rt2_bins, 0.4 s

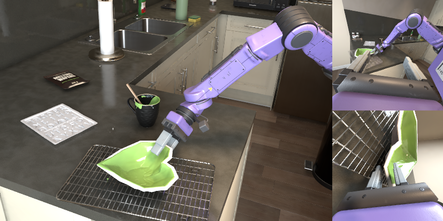R 661 -304 51, 71 28 -65, 60 24 76, 33. L 393 105 310, 26 -96 -7, -96 -26 -6, 94. Camera 985 447 645, -36 -80 -48, -92 39 4

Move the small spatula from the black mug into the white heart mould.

0 123 126 133 128 128 128 166 128 128 128 128 128 128 0
